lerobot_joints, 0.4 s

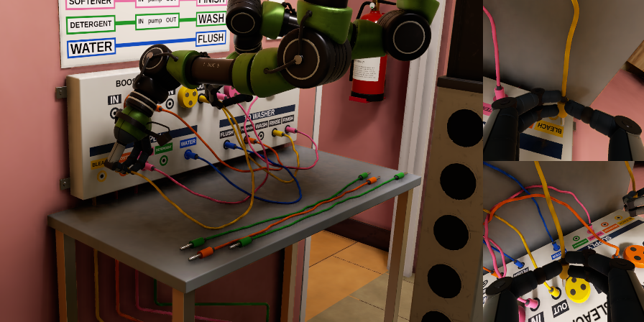R joints -47 11 92 -30 -112 -28, 475 82 215, 45 18 -88, 21 93 30, 4, tips 0 -10 126, 12 10 130, -12 12 132. L joints 8 0 87 -36 -78 -73, 505 332 102, 29 -4 -96, -22 97 -10, 4, tips 0 10 125, 12 -11 130, -12 -12 131. Torso joints 816. Base. Camera -532 1157 530, 63 -72 -29, -75 -66 4
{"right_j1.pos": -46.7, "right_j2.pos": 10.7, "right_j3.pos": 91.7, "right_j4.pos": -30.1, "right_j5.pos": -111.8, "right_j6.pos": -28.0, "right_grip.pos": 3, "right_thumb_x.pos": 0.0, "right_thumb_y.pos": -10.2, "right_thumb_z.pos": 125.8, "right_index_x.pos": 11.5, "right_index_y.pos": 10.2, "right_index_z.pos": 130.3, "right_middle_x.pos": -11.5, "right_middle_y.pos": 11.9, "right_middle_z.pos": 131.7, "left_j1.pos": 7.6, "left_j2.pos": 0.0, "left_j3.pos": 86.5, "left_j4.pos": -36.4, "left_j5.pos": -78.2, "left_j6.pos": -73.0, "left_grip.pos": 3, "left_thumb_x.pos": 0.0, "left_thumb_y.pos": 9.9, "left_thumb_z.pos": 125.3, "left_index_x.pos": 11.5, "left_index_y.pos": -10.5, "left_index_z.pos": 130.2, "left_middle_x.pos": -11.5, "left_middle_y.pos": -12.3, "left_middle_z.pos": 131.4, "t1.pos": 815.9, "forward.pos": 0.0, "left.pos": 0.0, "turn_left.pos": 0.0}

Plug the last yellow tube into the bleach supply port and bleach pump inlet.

{"right_j1.pos": -47.5, "right_j2.pos": 22.2, "right_j3.pos": 75.4, "right_j4.pos": -34.2, "right_j5.pos": -106.6, "right_j6.pos": -43.2, "right_grip.pos": 0, "right_thumb_x.pos": 0.0, "right_thumb_y.pos": 3.0, "right_thumb_z.pos": 117.6, "right_index_x.pos": 11.5, "right_index_y.pos": -1.9, "right_index_z.pos": 122.2, "right_middle_x.pos": -11.5, "right_middle_y.pos": -4.0, "right_middle_z.pos": 121.6, "left_j1.pos": 9.7, "left_j2.pos": 1.4, "left_j3.pos": 80.4, "left_j4.pos": -34.3, "left_j5.pos": -64.9, "left_j6.pos": -84.5, "left_grip.pos": 0, "left_thumb_x.pos": 0.0, "left_thumb_y.pos": -2.3, "left_thumb_z.pos": 117.9, "left_index_x.pos": 11.5, "left_index_y.pos": 2.5, "left_index_z.pos": 122.1, "left_middle_x.pos": -11.5, "left_middle_y.pos": 2.7, "left_middle_z.pos": 122.4, "t1.pos": 815.9, "forward.pos": -0.1, "left.pos": 0.0, "turn_left.pos": 0.0}
